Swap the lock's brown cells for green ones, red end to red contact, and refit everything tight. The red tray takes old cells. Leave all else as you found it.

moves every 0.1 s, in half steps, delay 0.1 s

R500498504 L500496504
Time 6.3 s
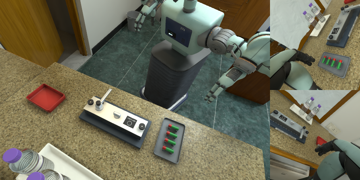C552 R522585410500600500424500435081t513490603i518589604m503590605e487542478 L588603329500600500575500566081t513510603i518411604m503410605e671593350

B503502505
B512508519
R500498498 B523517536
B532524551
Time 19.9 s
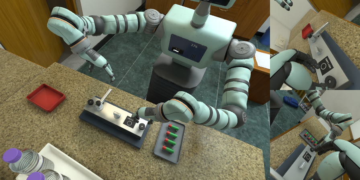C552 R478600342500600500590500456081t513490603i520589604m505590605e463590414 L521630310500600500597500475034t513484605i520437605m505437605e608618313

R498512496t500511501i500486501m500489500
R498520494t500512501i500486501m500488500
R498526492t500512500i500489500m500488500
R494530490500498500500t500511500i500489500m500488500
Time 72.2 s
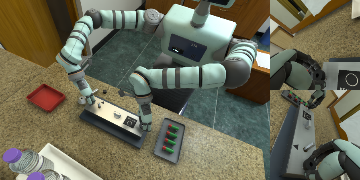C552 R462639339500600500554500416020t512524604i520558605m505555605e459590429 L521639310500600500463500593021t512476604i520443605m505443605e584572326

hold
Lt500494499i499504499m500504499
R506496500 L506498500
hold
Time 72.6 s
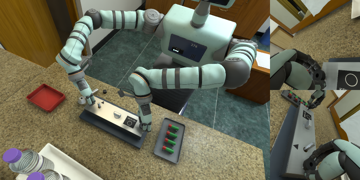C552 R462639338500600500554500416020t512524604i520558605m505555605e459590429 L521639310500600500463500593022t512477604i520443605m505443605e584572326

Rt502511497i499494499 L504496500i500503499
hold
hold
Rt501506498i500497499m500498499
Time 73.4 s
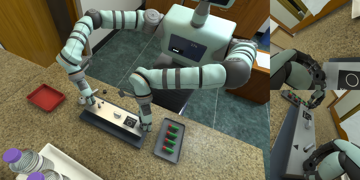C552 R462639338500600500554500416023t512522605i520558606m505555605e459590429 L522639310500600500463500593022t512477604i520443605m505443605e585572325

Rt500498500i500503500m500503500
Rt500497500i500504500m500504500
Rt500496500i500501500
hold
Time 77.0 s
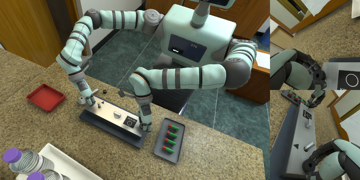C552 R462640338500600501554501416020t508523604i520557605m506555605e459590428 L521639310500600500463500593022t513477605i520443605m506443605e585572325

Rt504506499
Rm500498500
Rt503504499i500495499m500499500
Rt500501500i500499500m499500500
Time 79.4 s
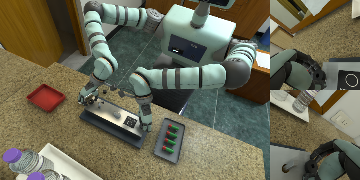C552 R462641338501600500406501466032t512517604i520562605m506561605e464576416 L522639310500600500463500593022t512477604i520443605m506443605e585572325

R502494502502584502500m500496500
R504494500502508502500t500499500i500499500m500501500
R504496502502432500500t500503499i499499499m499500500
R502496504500400500500t500507498i499497499m499498499
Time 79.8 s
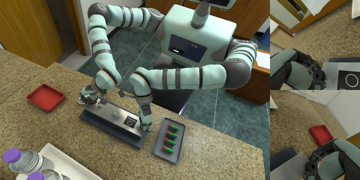C552 R462640338500600500401500513025t513520604i520556606m506558605e470573405 L522639310500600500463500593022t511477604i520443605m506443605e584572325

R500496502500394500500t501511498i499494499m500494499
R500496502500390500500m500495499e469522581
R502496502500390500500
R502496502500390500500t500510498
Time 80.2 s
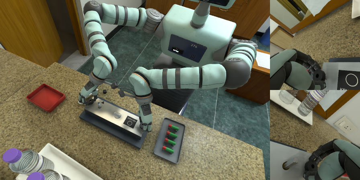C552 R462641338500600501421501439022t513521604i520555605m505556605e462577423 L522639310500600500463500593022t511477604i520443605m506443605e585572325

R500496502500392498500
R500496502500394498500
R498496500498396500500t500509498e494546504
R498494500498398498500
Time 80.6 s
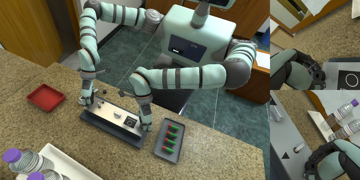C552 R463640339500600502491502400021t513522604i520555605m505557605e459581433 L522639310500600500463500593022t511477604i520443605m506443605e585572325

R500494500498404498500
R502496498496440498500
R502494500498480498500
R502490500
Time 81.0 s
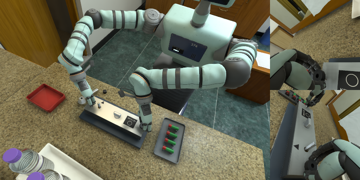C552 R462640338500600500553500415021t514522604i520556606m505557605e459590429 L521639310500600500463500593022t511477604i520443605m506443605e584572326

R502490500500500500500 Lt501491498
Rt499505499i499496499m500498500
hold
Rm500498499
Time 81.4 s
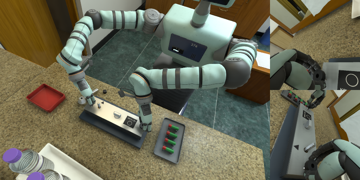C552 R462639338500600500554500416022t513522604i520556606m505557605e459590429 L522639310500600500463500593022t512477604i520443605m506443605e585572326

hold
L504494502500502500500
L506480504500514500500
R502492502500502500500 L512468510500530500500
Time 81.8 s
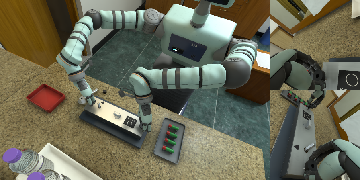C552 R462639338500600500554500416022t513522604i520556606m505557605e459590429 L522639310500600500464500593022t512477604i520443605m506443605e585572325

R498478502500516500500 L519472519500546500500t501491498i500504499
R490468500500532500500 L525482527500560500500t501490498i499505499
R478474499500550502500 L529492533500564500500t502489497m500505498
R468488501500562502500 L529500533500566500500
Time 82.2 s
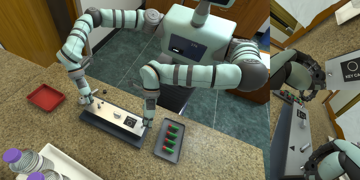C552 R461636338500600500543500410022t512522604i520556606m505557605e459588430 L525634314500600500497500600022t512477604i520443605m506443605e594569320

R464500501500568500500 L527506533500566500500
R462506499500568500500t501507498i499495498m500497499 L527510531500564500500
R464512499498568500500t501508498m500496499 L527514529502564500500
R468516499498570502500t501509498 L527518529502566498500
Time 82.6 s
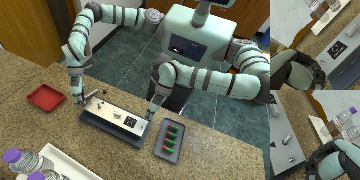C552 R452636338500600501494501400022t512522604i520555605m505557605e459583434 L530636321499600499547501588021t513477604i520443605m506443605e608574311

R470518501500570502500i499495499e503494472 L525522527500566498500t500490497
R470522501500568500500e505494466 L523524525500564500500
R474526499500568500500e506504458 L519528521502566500500
R478528499502570502500 L517530519502566500500
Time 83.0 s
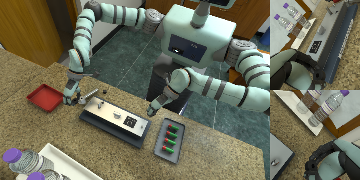C552 R444641338501600500444500417021t512522604i520555605m505557605e459581431 L536641327500600499584501555021t513477604i520443605m506443605e621584306

R480534501502570502500 L515536517502566500500
R484534501500570502500 L512538512500566500500
R490536502500570502500 L508538508500566500500
R496538502502566500500 L506538504500562500500
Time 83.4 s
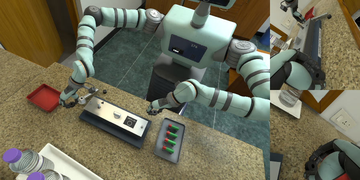C552 R439648337500600500410500457021t512522604i520555605m505557605e461584421 L538649331500600499600500506021t512477604i520443605m506443605e629592305

R500536502502544500500 L504534502500540500500
R502530502502520502500t501506499i500496499m500497499 L502530502500518500500t500493498i500504499m500504499
R502518504500508500500t500502500i500499500m500499500 L500518502t500498500i500501500m500501500
R502506502500502500500t500499500i500501500m500501500 Lt500501500i500499500m500499500
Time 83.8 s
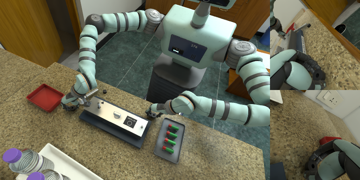C552 R438657337500600500400500490022t512522604i520555605m505557605e464588411 L539657331499600500597500475022t512477604i520443605m506443605e630597305

Rt500499500i500502500m500502500 Lt500501500i500498500
Rt500498500i500502500m500502500 L502500502t500501500i500498500m500498500
Rt500498500i500503500m500503500 Lt500502500i500497500m500497500
R502496502t500496500i500504500m500504500 Lt500504500i500496500m500495500
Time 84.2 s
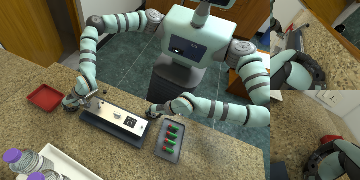C552 R438658337500600500400500491025t512520604i520557605m505559605e464589411 L539658331499600500597500474025t512479604i520441606m506441605e630598305

Ri500504500m500503500 Lm500497500
Lt501503500
Ri500502500 L502496502
R502496502t501499500
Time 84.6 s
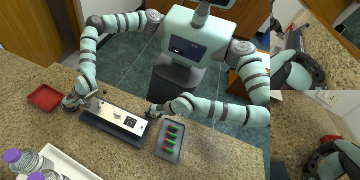C552 R438658337500600501400500491033t512517604i520562605m505562605e464588411 L539658331500600500597500475033t513483604i520437606m506438605e630598305

Lt500501500
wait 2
R502472502500498500500 L502472502500498500500
R504444502500494500500t500503500i500497500m500498500e500474508 L508448496500490500500
R516420499500478500500t500502500i500499500m500499500e497462518 L531442475500470500500
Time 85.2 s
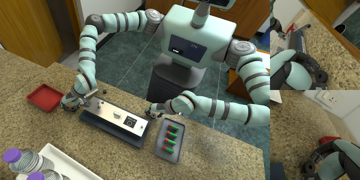C552 R438654337500600501401500489034t513516604i520563605m505562605e464587412 L539654331500600500597500476034t513484604i520437606m506438605e630596305

R532406493500462500500t500506499i499497499m500497499e497456528 L558444448500450500500
R556408488500454500500t500503500i500497500m500497500e497464528 L575452431500438500500
R581422481500452500500t500503500i500498500m500499500e501470516 L581464423500434500500
R597442476500450500500t500500501m500500501 L583472419500434500500
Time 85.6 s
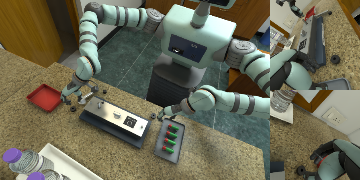C552 R448636335500600500408500461026t513521604i520559605m505559605e463578418 L552644319500600500599500515034t513484604i520437606m506438605e644587306

R605456474500450498500t500501500m500499500 L583474419500434500500
R609474474500450498500t500505499i500497500m500497500 L583478419500434500500
R611486474500450498500t500502500i500499500m500499500 L583476419500434500500
R611498474500452498500t500499500 L583476421500434498500
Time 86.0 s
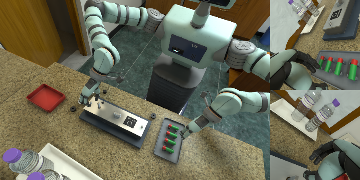C552 R471628329499600500429500429022t513523604i520557605m505558605e464574418 L570639301499600500579501562034t513484604i520437606m506438605e661581312

R605506474500454498500 L577476427500438498500
R581510481500464498500 L560480442500452498500
R554512488500476498500 L542484460498466498500
R528506495500486500500 L521488481498482498500
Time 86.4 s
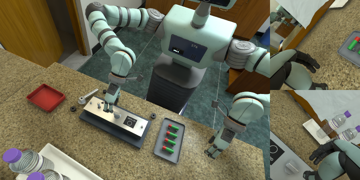C552 R491629324500600501454500411024t513521604i520558605m505558605e466575412 L586634286499600500548500588034t513484604i520437606m506438605e670578317

L506494496
hold
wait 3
R500498502
R498500502 L498498502
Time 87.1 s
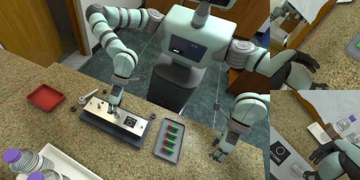C552 R493630324499600501458500409024t513521604i520558605m505558605e467576410 L587634285500600500543500590034t513484604i520437606m506438605e671577318

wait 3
Lt500501500i500499500
Lt500507501i499492501m499507497
Lt500516501i496483501m499519483
Lt500522500i495478499m499524467
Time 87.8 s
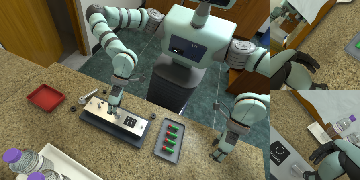C552 R493630324499600501457500409024t513521604i520558605m505558605e467577410 L587634285500600500543500590036t513485605i520435606m505439604e671577318

Lt500520498i494482497m500517463
Li498490497m500507478
Li497496498m501502492
Lm501500496
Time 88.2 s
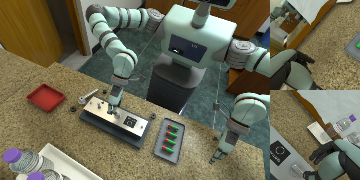C552 R493630324499600501457500409024t513521604i520558605m505558605e467577410 L587634285500600500543500590058t513508604i514412604m505463566e671577318

Li499498499
R500506502 Lt500495501i500505501
R500524502 Lt500489501i500510500m500500499
R500534502 Lt500487501i500511500
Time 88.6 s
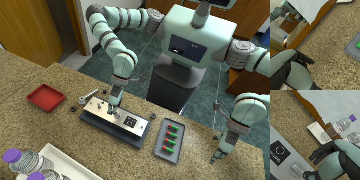C552 R493631324500600501457500409024t513521604i520558605m505558605e467577410 L587634285500600500543500590057t513509604i513416605m506463563e671577318

R500534504 Lt500488500
R500528504498500498500e500516494 Lt500489500i500508500
R502522502e500510496 Lt500489500i500511500
R502512502t500504500i500495500m500495500 Lt500489500i500511500
